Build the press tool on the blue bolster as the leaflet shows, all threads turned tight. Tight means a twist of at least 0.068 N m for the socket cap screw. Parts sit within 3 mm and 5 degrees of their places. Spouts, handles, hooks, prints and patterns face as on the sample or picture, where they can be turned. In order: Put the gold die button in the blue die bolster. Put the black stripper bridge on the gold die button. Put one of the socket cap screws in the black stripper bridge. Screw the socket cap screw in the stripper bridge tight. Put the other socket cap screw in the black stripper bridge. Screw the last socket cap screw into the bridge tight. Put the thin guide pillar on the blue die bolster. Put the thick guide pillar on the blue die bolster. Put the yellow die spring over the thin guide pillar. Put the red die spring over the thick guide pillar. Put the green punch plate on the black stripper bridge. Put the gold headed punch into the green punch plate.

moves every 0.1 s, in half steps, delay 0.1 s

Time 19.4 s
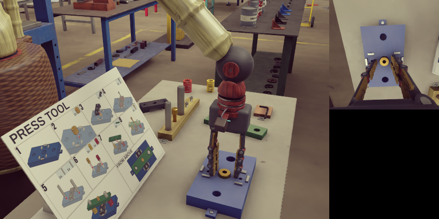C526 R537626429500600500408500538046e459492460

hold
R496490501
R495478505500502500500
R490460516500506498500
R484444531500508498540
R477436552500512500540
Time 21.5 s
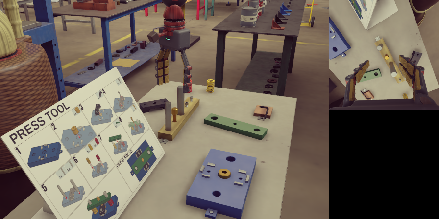C526 R504597505500600499435501576096e436448502

R455510604502516500500
R455520600502516500500
R457538593502518500500
R462554583502518500500
R469574569502516500500
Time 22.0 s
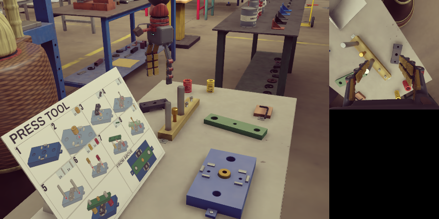C526 R493601532500600499448501585096e433447517

R477588552502516500500
R484592533502514500500
R489586520502512499500
R494566509502508499500
R494544501502506499500
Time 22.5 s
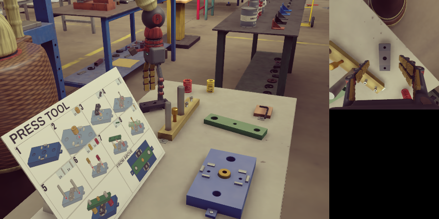C526 R488623544500600499460501592096e441462527

R496520499
R496506499
hold
hold
R500500498500500500460
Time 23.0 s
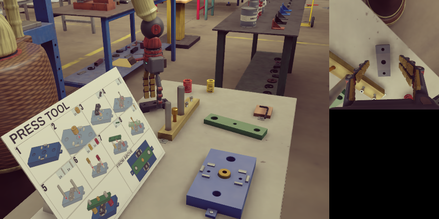C526 R487630545500600500463500593096e443467528

R499504498500500500460
R497508497500500500460
R497512497
R497510497
R496506499502500500460
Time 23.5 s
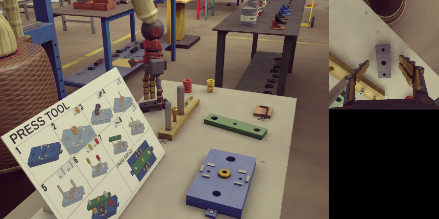C526 R487632544500600500463500593094e445469529

R498500500502500500460
R498498500500500500460
R499496498500500500462
hold
hold
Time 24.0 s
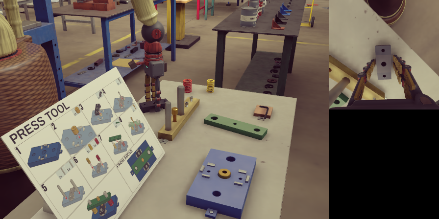C526 R487634544499600500463500593053e445470528

R498496500
hold
hold
R498488500
R499474498
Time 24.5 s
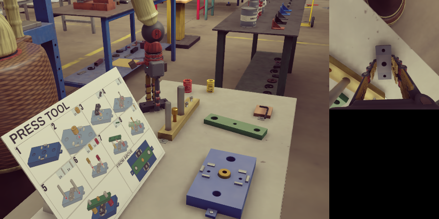C526 R487633544499600500463499593043e445470528

R499448496500504498500
R496424489498508500500
R497398477498512500500
R499390463500514500500
R501396445500516502500
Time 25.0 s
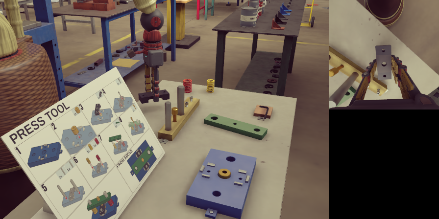C526 R487620542500600499468500595043e439459525

R502410431497516503500
R510424416498516501500
R513438404498516500500
R514452397498516501500
R519460394498516501500
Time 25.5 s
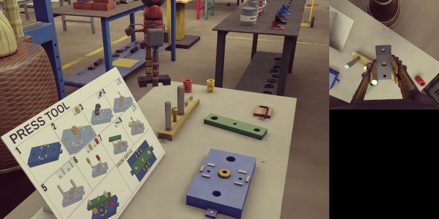C526 R489598520499600499483500599043e429443509

R524468391496516501500
R528476390496516499500
R534482391496516499500
R536486391498516500500
R540490392498516500500
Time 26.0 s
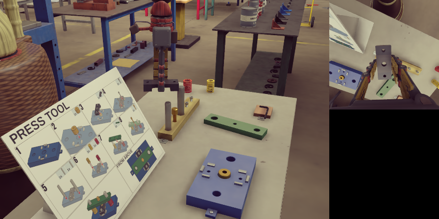C526 R497593492497600498498502600043e432444494

R542494393496516499500
R548498394496516499500
R551500397496516499500
R553504398496516499500
R557506400496516499500
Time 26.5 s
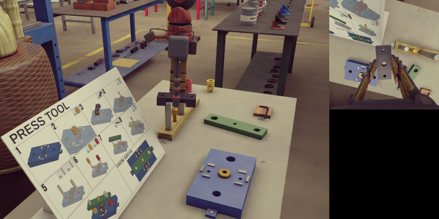C526 R509594464496600497512504599043e440452481

R560512403498516500500
R561518408499516498500
R562528412497516497500
R562536420497516497500
R559550432496516499500
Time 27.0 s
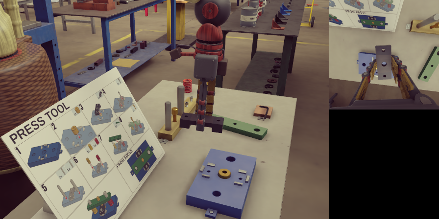C526 R524599442495600496526505597043e449465470

R550560444496514499500
R536564463497512497500
R522556476497510497500
R511538490
R503522497499502498500
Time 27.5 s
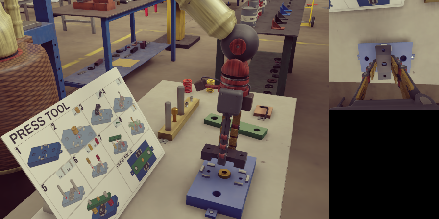C526 R536616429494600495537507593043e458486463

R500510502
R498504501
R500500500
R498498500
hold
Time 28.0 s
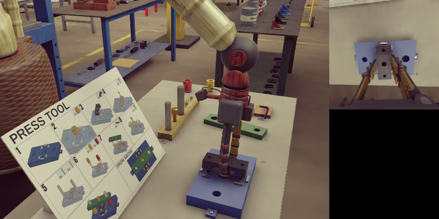C526 R537621429495600494538507592043e460490462

hold
hold
R498492500
R498494500
R496496501
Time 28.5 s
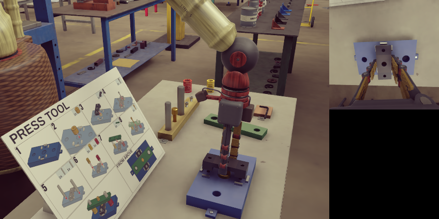C526 R537622429495600494538507592043e460490462

R494500501502500500500
R494502501
R494502499502500500500
R496500499
R498498500
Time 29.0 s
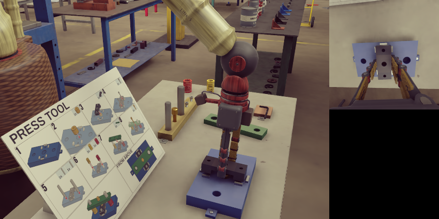C526 R536624429494600496538506592043e460492462

R500496502
R500494502
R500494502
R500494500505500497500
R498496500508500494500
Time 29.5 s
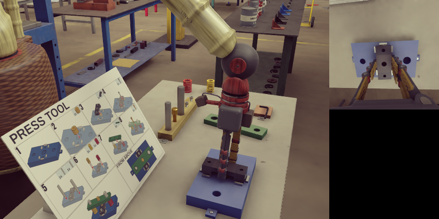C526 R537625429494600496538506592043e460493462

R496498499508500494500
R494498501505500495500
R494498501
R494498501502500500500
hold
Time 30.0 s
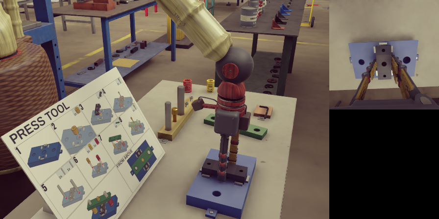C526 R537626429500600501538499592043e459492459

hold
R498500501501500502515
R498500500
hold
R498498500
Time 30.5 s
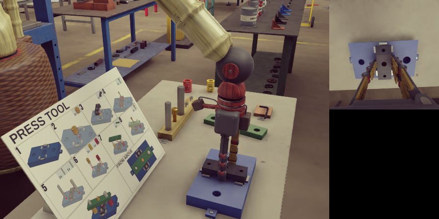C526 R537626429499600501538499592045e459492459

hold
hold
hold
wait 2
R498490500
R498482500
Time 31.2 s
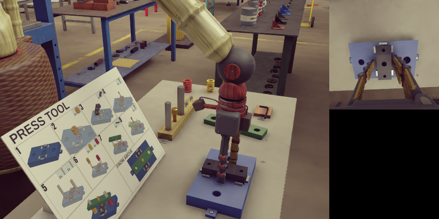C526 R537626429499600502538499592058e459493459

R500466502
R500454508500498500470
R506448526500492498500
R509452547500484500500
R515462574500476500500
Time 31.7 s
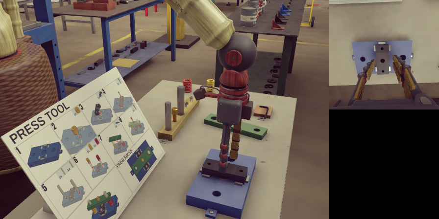C526 R538618431499600502536499593058e458487461

R517476594500472500500
R513488608500468500500
R508492613500468500500
R502492613500468498500
R494496612502468499500
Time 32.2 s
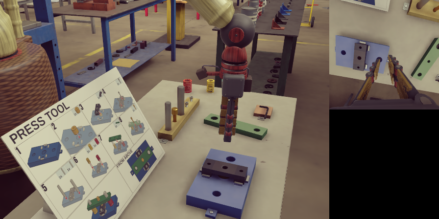C526 R542613456499600500511500599028e460480475

R490496609502466499500
R484498609502466500500
R480498610500468500500
R476498609500468500500
R472498608502466500500
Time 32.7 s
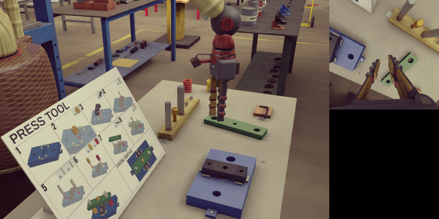C526 R539613485499600500481500598028e459475491

R466500607502466500500
R460502606502468499500
R457502603502468499500
R450506599500468500500
R449508595500468500500
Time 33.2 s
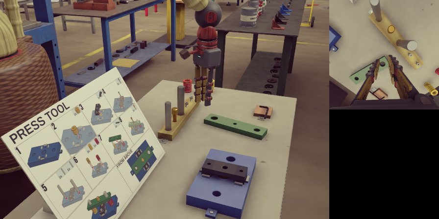C526 R530614514500600500452500588028e455471507

R449516583502472500500
R454522563502476500500
R468522540502484500500
R481520520502490500500
R492512506
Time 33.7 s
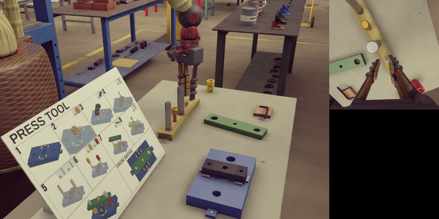C526 R518620534500600500432500574028e452471519

R496504501
hold
hold
hold
R498500500
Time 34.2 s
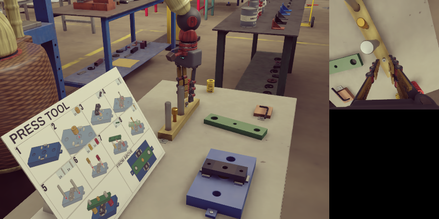C526 R518621535500600500432500573028e452471519

R498504500
R498512500
R498516500500500500479
R497514497
R497508497
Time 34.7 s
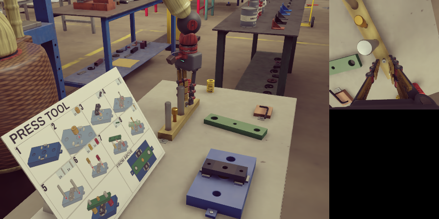C526 R518625535499600500432499573028e454474520

R498500500500500498500
hold
R496496499
hold
hold
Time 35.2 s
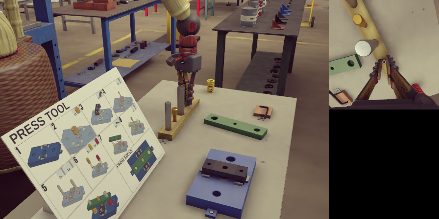C526 R518626535500600500432500573012e454474520

hold
hold
R499490498
R499480498500498500504
R499458498500494500500
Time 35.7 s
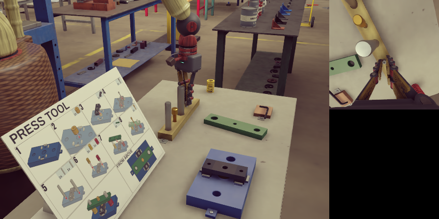C526 R518624535500600500431500573010e453473519

R497438497500490500500
R500416492500482500500
R498402483500474500500
R502398467500468500500
R502402449500466502500
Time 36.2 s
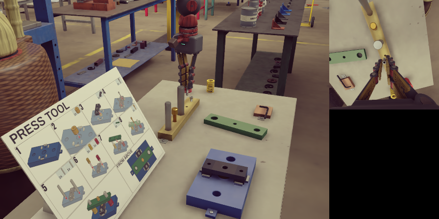C526 R518606533501600501421500561010e447462517

R504416431500464502500
R506430415500462502500
R507450401500462500500
R507466393498464500500
R506482388498464500500
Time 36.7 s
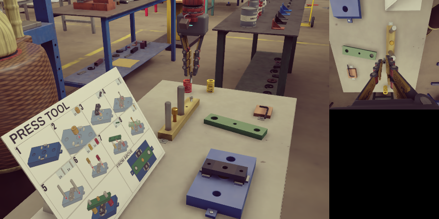C526 R520588512500600501405500531010e441451506

R507490386498462500500
R507498384498462500500
R507504384498464500500
R507510386498464500500
R506514388500462500500
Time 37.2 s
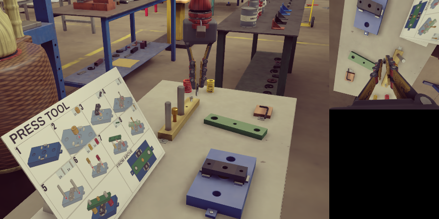C526 R523588482500600501400500498010e442451491

R506516388500462500500
R504522388498464500500
R506526388499464498500
R505530392499464498500
R505540400498464500500
